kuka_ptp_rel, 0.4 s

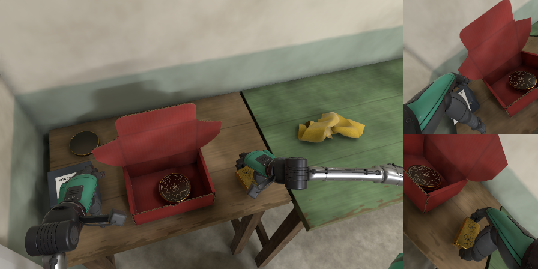R joints 51 70 -50 126 40 -76 65, 494 -263 45, 0 -1 -100, 98 -20 0, 70, tips 15 5 124, 24 90 125, 6 90 125, -9 41 59, -21 40 54. L joints 68 28 -35 83 58 -71 3, 662 102 162, 9 -20 -98, -84 51 -18, 96, tips 15 12 123, 21 -106 124, 4 -106 125, -13 -107 122, -28 -104 102. Torso joints 197. Base. Camera 306 136 851, 40 -40 -82, -67 -75 4

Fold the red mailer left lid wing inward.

R: PTP_REL {A1 11.14, A2 -11.59, A3 -0.06, A4 -6.86, A5 6.36, A6 -5.50, A7 -9.70}
R: GRIP(54.7)
R: SET_ring({ring_x -0.9, ring_y 0.7, ring_z -1.4})
R: SET_little({little_x -0.3, little_y 0.8, little_z -1.8})
L: PTP_REL {A1 10.19, A2 -10.95, A3 0.33, A4 -30.50, A5 3.73, A6 6.67, A7 -16.00}
